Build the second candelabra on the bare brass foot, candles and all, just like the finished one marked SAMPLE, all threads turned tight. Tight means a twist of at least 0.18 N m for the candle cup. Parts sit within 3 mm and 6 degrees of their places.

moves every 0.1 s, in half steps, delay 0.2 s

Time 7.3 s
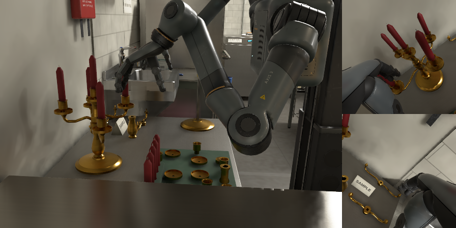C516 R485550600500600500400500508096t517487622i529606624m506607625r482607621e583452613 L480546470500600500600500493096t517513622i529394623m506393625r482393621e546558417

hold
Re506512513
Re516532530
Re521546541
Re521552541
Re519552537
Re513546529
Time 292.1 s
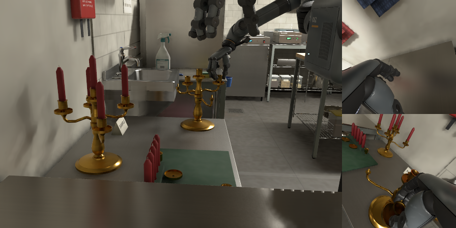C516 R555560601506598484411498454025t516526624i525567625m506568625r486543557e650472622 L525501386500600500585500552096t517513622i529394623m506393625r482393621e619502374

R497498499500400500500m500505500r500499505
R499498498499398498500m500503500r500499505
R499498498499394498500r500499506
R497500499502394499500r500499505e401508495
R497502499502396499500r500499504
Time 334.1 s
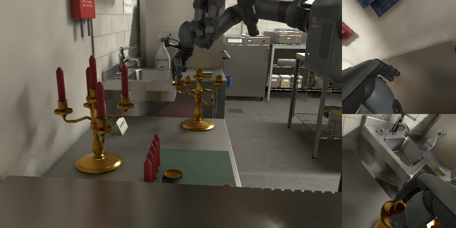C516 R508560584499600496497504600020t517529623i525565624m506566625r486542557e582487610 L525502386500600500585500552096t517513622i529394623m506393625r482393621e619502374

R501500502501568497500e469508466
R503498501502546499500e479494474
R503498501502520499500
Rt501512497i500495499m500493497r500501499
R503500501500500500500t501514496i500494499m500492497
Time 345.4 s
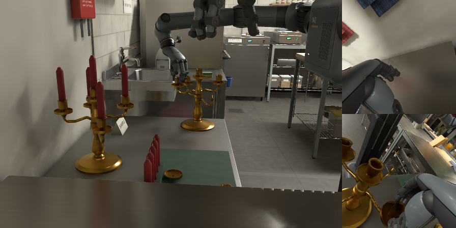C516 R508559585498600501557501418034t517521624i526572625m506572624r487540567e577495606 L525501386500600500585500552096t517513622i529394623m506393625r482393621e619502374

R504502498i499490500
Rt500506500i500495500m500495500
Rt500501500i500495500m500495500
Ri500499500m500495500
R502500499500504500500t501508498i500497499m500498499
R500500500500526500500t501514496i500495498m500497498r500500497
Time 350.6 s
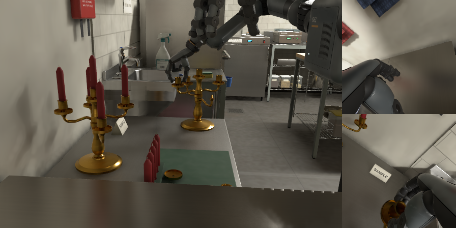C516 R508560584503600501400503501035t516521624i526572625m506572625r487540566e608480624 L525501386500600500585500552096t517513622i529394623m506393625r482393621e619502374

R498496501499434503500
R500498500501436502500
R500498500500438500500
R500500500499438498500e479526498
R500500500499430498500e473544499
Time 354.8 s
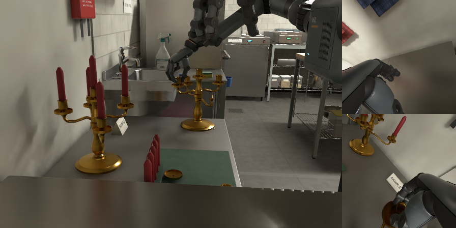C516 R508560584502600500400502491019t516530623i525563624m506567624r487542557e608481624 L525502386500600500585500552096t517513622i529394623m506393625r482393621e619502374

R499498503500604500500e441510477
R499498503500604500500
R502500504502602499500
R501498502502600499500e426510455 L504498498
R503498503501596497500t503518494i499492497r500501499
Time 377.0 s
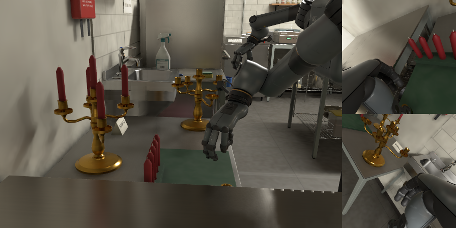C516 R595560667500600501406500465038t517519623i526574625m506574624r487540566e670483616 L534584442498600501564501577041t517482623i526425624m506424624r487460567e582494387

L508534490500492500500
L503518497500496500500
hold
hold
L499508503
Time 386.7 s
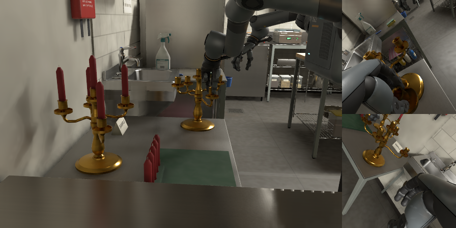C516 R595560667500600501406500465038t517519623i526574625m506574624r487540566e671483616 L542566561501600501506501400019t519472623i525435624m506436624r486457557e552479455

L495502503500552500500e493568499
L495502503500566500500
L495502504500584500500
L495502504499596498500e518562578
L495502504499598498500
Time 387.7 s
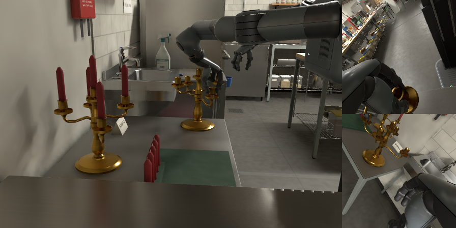C516 R595560667500600501406500465038t517519623i526574625m506574624r487540566e671483615 L541566560501600500405501470019t518471623i525434625m506435625r486457557e559504482

hold
hold
L500502504t499494499i500504499m500503499
Lt501500500i500499500m500501500
L499502503500486500500t500501500m500499500
L499502503500462500500t500501500i500498500m500498500e475494450
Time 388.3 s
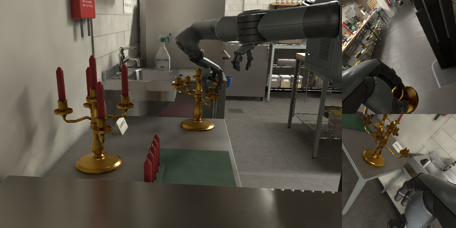C516 R595560667500600501406500465038t517519623i526574625m506574624r487540566e671483616 L541567560501600500404501471021t518472623i525433625m506435625r486457557e559503483

L500500500500438500500t499502500i500498500m500497500
L500498496500418500500t500503500i500497500m500496500e463480400
L502498495502408499500t500505500i500497500m500495500r500502504
Re500500500 L503498497502400499500t500504500r500501505e480434414
L505498497502412499500t499502500r500501505e494408448
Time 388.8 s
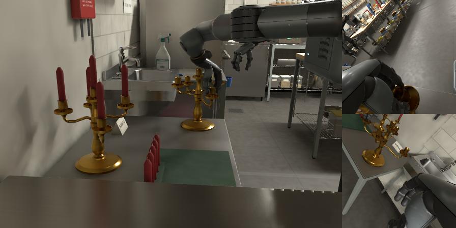C516 R595560667500600501406500465038t517519623i526574625m506574624r487540566e671483616 L541567561501600499438500422030t518476623i526429625m506430625r486457558e551499463

L504498498502434499500r500501505
L502500499500450500500r500501504
L500500500501456502500r500501504e523408527
L497498499501456502500
L499498498502464499500e539414550
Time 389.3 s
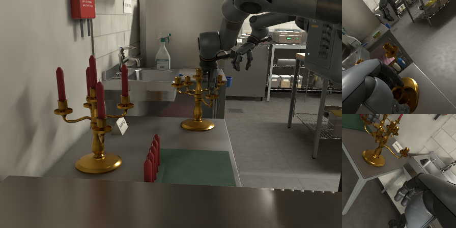C516 R595560667500600501406500465038t517519623i526574625m506574624r487540566e671483616 L541566560501600500490501400033t517478623i526428625m506428625r487459565e552481457

L505500497501472497500
L505502497499474498500
L497500499500474500500
L496498500503476501500
L500498500503476501500
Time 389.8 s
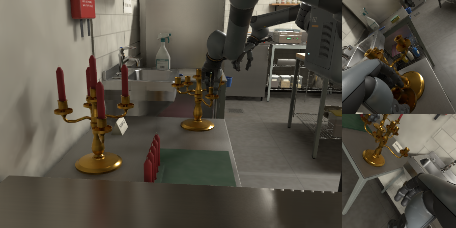C516 R595560668500600501406500465038t517519623i526574625m506574624r487540566e671483616 L542566560501600500520500402033t517478623i526428625m506428625r487460567e556468462

L503498501500474500500
L503498501500470500500
L503500501500444500500
L502500499500414500500e495538518
L502500499501402502500
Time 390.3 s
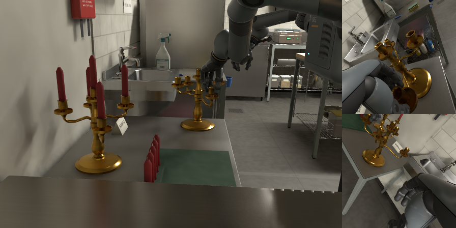C516 R595560668500600501406500465038t517519623i526574625m506574624r487540566e671483616 L542566560501600501547501412033t517478623i526428625m506428625r487460567e552477456

L504500500501400502500e509516562
L505500502498404501500
L503498503498412501500
L503500501498428501500
L504502498498448501500e516508545
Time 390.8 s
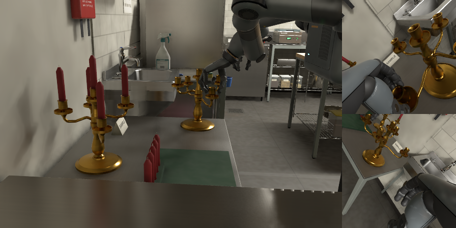C516 R595560668500600501406500465038t517519623i526574625m506574624r487540566e671483615 L543566560500600503599500489033t517478623i526428625m506428625r487460567e554487471

L504502498497470499500
hold
hold
hold
L495500503t500498500i500503500m500503500
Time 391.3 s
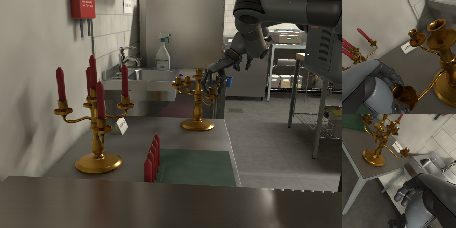C516 R595560667500600501406500465038t517519623i526574625m506574624r487540566e671484615 L543566560500600502599500514033t517478623i526428625m506428625r487460567e556488477

L489500505t500492500i500505500m500505500
Lt500491500i500505500m500505500
Lt500497500i499505500m500505500
L500498500t500502500i499505500m500505500
L498500501501504502500t501496499i500502499m500502499r500500499
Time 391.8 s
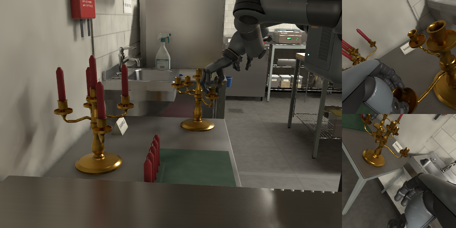C516 R595560667500600501406500465038t517519623i526574625m506574624r487540566e671484615 L542566561500600502599500514023t516473624i525433625m506433625r487460567e556488478

L500500500500524500500t501488497i500504498m500504497r500500497
L502500499500548500500t501487497m500503498
L499500498500570500500r500500497e481482445
L499498498502586499500t501488497i500504499m500505498r500500497
L499500498502598499500t501486497i500505499m500506498r500500497e484480428
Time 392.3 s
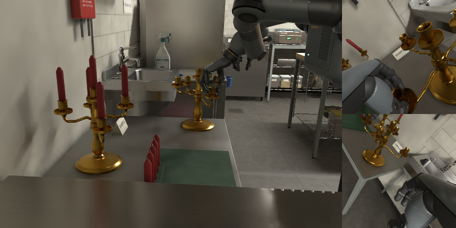C516 R595560668500600501406500465038t517519623i526574625m506574624r487540566e671483616 L542566561500600501598500482021t517473623i525435624m506434624r487460564e554486471

L497500499502600499500t501485496i500506499m500507498r500500497
L497498499500602500500r500500497e495478447
L497500499500596500500e504462474
L497500499502568499500r500499498
L498500501502536499500
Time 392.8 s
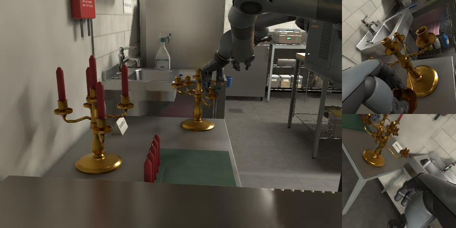C516 R595560667500600501406500465038t517519623i526574625m506574624r487540566e671483616 L542566561500600501545501411020t517472623i525435624m506435624r487460559e552479456

L496500502500524500500
L498500501500520500500t500485496r500499499e510470517
L498500501500520500500
L498502501500520500500e521456536
L496500500500520500500e529448544
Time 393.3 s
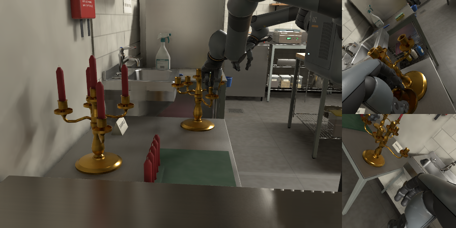C516 R595560667500600501406500465038t517519623i526574625m506574624r487540566e671483616 L542566561501600501520501402020t517472623i525436624m506435624r487458557e554471460

L496500500500520500500
L498500501500520500500e503498512
L499500503500522500500
L499500503500534500500e453608436
L499500503500550500500e458638442
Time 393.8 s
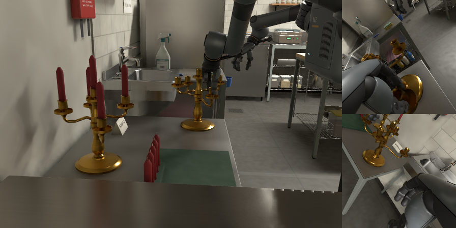C516 R595560668500600501406500465038t517519623i526574625m506574624r487540566e671483616 L542566561501600502501502400020t517473623i525436624m506435624r487458557e556469463

L496500502500558500500
L497500503500568500500
L497498503500584500500
L497498503499594498500t499485496m500505498r500499499
L497500503499594498500
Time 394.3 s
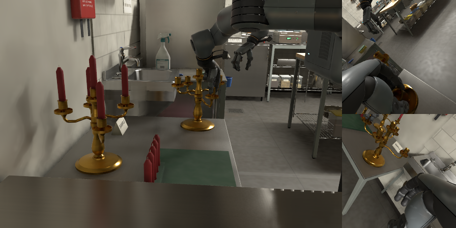C516 R595560667500600501406500465038t517519623i526574625m506574624r487540566e671483616 L542566560500600501445501416020t517472623i525436624m506435624r487458557e551498459

L499500503499584498500
L502500504500566500500e533500591
L502498504500544500500
L503498503500522500500
hold
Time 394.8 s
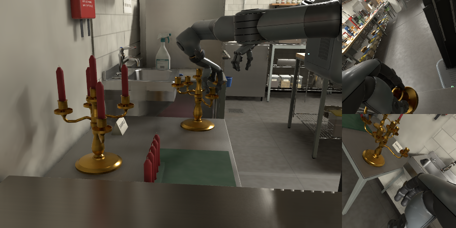C516 R595560667500600501406500465038t517519623i526574625m506574624r487540566e671483616 L541566560501600500406501466020t517472623i525435625m506435624r486457556e557503478

hold
hold
L502498504t499492498i500504499m500503499
L502498504500496500500t500499500i500501500m500501500
L502500504500476500500t500501500i500499500m500499500e485492472
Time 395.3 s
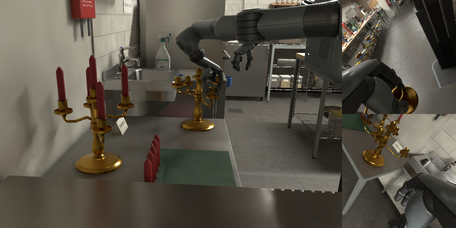C516 R595560667500600501406500465038t517519623i526574625m506574624r487540566e671483616 L541566560501600500404501471020t517472623i525435625m506435624r486457556e559503482

L501500502500452500500t500501500i500498500m500498500
L500500500500428500500t500501500i500498500m500497500
L501500497500412500500t500501500i500497500m500497500e467470401
L503498497502406499500t500504500i500496500m500495500r500501503
L504498498502406499500r500501505e489428433
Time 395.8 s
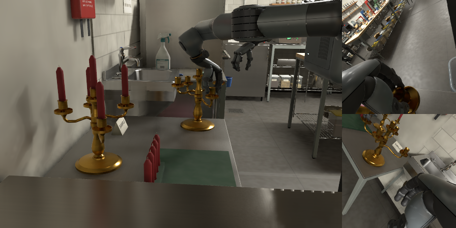C516 R595560668500600501406500465038t517519623i526574625m506574624r487540566e671483616 L541566561500600500424500435026t517475624i525432625m506432624r486457556e554501471

L504500500502422499500i500498500r500501505
L503500501502444499500r500501505
L501500502500454500500r500501505e516420515
L500500500500456500500r500501504
L497500499500460500500r500501503e538406549
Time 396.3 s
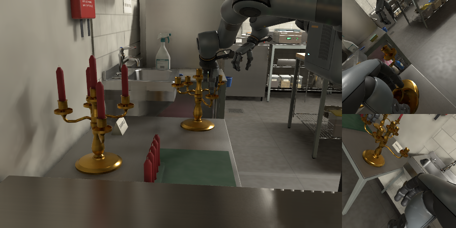C516 R595560667500600501406500465038t517519623i526574625m506574624r487540566e671483616 L542566561501600501485501401034t517479624i526428625m506428624r487459563e551483457

L499500498500466500500e522448525
L504500498502470499500
L502500499502472499500e478542462
L497500499502472499500
L497500499502474499500
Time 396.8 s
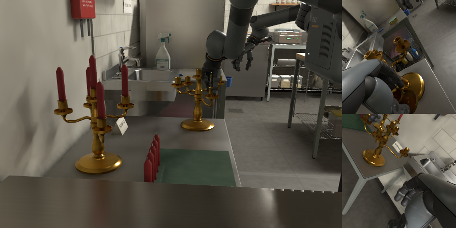C516 R595560668500600501406500465038t517519623i526574625m506574624r487540566e671483616 L542566561501600501520501402034t517479624i526428625m506428624r487460567e555471460

L501498502501474502500
L501498502501472502500
L501500502500452500500
L500500500500422500500e495534513
L500500500500404500500
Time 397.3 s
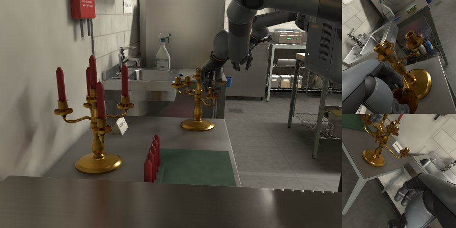C516 R595560668500600501406500465038t517519623i526574625m506574624r487540566e671483616 L542566561500600502544501410034t517479624i526428625m506428624r487460567e552479456

L501500502500398500500e507520558
L501500502498402501500
L501500502498408501500
L503500501498422501500e519516566
L502500499498440501500
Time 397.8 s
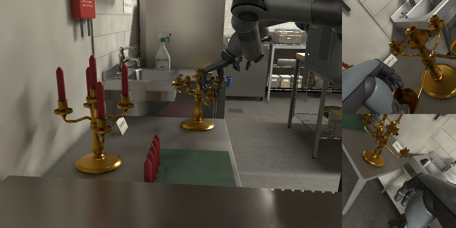C516 R595560667500600501406500465038t517519623i526574625m506574624r487540566e671484615 L542566561500600503597500476034t517479624i526428625m506428624r487460567e553486466

L501500497498464501500
hold
hold
hold
Lt500495500i500504500m500504500
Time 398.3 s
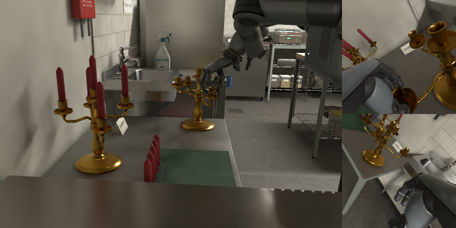C516 R595560667500600501406500465038t517519623i526574625m506574624r487540566e671483616 L542566561499600502599500514034t517479624i526428625m506428624r487460567e556490477

L502502499t500494500i499505500m500509500
Li499505500m500505500
Lt500495500i499506500m500505500
Lt500500499i500501500m500501500
Lt501496499i500502499m500503499r500500499
Lt501491498i500504499m500505498r500500497
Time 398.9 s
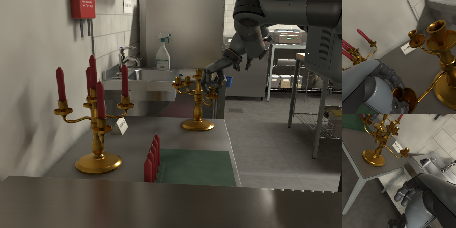C516 R595560667500600501406500465038t517519623i526574625m506574624r487540566e671483616 L542566561499600502599500514023t517474624i525434625m506434625r487460567e556490477

Lt501488497i500505498
Lm500505498r500500497
Lt501488497i500506498m500507498r500500497
L500498500r500500497
Lr500500497
L500498500500506500500t501488497r500500497
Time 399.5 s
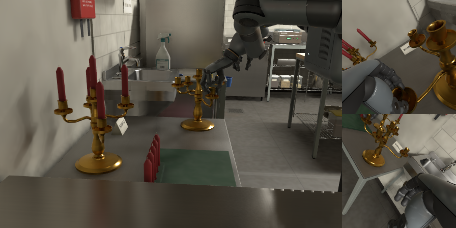C516 R595560667500600501406500465038t517519623i526574625m506574624r487540566e671483616 L542566561499600502599500514020t517472623i525435624m506435624r487460563e556490477

L500498500500528500500i499507499m500507497
L500498500500552500500t501487497r500499498
L500498500502574499500e482478442
L500500500502590499500t501486496m500507497r500499499
L500498500502598499500t502484496m500508497r500499499e485478425
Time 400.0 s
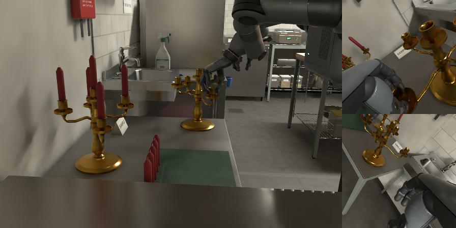C516 R595560667500600501406500465038t517519623i526574625m506574624r487540566e671483616 L542566561500600501599501487020t517472623i525435625m506435624r487459558e553487469

L499498498502600499500r500499499
L500500500500602500500r500499499e497472451
L500500500499592498500t501485496
L500500500501570497500
L500500500502548499500e514454520
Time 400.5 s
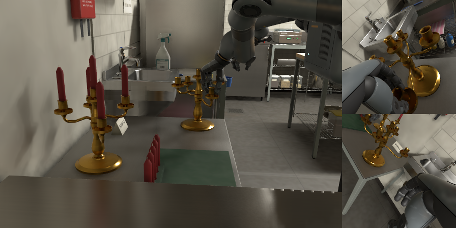C516 R594560667500600501406500465038t517519623i526574625m506574624r487540566e671483616 L542566561500600501557501418019t517472624i525435625m506436624r487458557e551482456

L500500500500536500500e518450529
L497498499500534500500e515464528
L497498499500534500500
L498500501500542500500
L501500502500552500500
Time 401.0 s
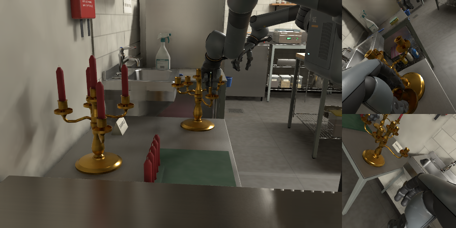C516 R595560667500600501406500465038t517519623i526574625m506574624r487540566e671483616 L542566561502600502509502400019t517472624i525435625m506436624r486457556e555470461

L498498501500556500500
L498498501500560500500e491584500
L499498503498576501500
L499498503498592501500e511570563
L498498501499596498500
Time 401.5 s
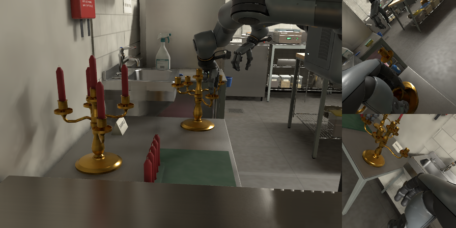C516 R594560667500600501406500465038t517519623i526574625m506574624r487540566e671483616 L542566560501600501466502406020t517472624i525436625m506436624r486457556e550490457

L498498501499588498500
L500498500499574498500
L501498502498554501500t499484496i500507498m500506498
L501498502498530501500
hold
